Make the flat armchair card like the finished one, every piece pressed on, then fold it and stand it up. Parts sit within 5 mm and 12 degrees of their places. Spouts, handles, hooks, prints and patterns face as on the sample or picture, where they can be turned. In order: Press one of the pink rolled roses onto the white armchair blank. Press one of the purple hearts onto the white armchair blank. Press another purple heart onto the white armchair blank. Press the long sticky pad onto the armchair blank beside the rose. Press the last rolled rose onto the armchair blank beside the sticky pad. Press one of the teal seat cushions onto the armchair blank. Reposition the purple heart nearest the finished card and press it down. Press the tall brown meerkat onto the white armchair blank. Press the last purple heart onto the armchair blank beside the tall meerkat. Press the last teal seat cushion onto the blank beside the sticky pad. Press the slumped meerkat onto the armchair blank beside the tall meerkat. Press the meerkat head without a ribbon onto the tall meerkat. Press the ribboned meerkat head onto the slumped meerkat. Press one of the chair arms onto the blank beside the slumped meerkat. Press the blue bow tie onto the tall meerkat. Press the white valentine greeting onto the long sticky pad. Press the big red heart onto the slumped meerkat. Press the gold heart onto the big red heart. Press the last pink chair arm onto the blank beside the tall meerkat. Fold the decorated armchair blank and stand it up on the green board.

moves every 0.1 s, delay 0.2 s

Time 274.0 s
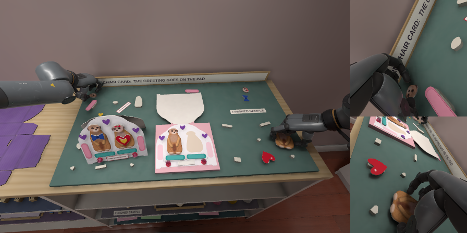C551 R599634337497600502412497547037t517510614i527583614m506544575r487540566e630550247 L407631397480597514458505409017t517477608i526430609m506456575r487460566e390545291

R500502500t500503500i500499501m500500499
Rt501507500i500497501m500500497r500501498
R500502500r500500497
Rt501506499i500496499m500500497e500499502
Rt500505499i500495499m500500497r500500497
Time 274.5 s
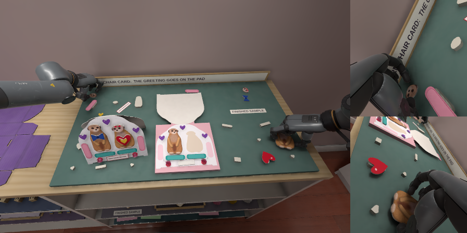C551 R599634337497600501412497547036t517510614i527579611m506544574r487540566e630551247 L407631397480597514458505409017t517477608i526430609m506456575r487460566e390545291

Rm500500497r500500497
Rm500500497
Rm500500497r500500497
hold
R500501500t501506500i500494499m500500497r500501498
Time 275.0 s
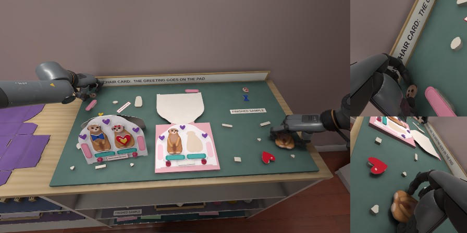C551 R599634337497600502412497547035t517510614i527579611m506544568r487540561e630551248 L407631397480597514458505409017t517477608i526430609m506456575r487460566e390545291

R500498500t501510499i499492498
R500495500i499491498m500500497r500501498
R500490500m500501498r500501498
R497485500
R483478499
R466474498
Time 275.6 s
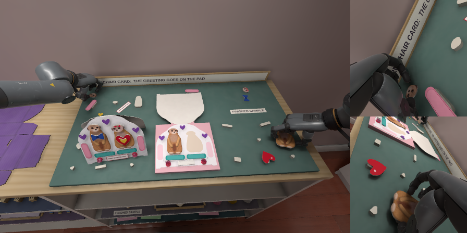C551 R599632337497600502412497547035t517511613i527580611m506544564r487542558e629548247 L407631397480597514458505409017t517477608i526430609m506456575r487460566e390545291

R450481498
R441492497
R437497497500499501500
R437499497500496501500
R436500497500493501500
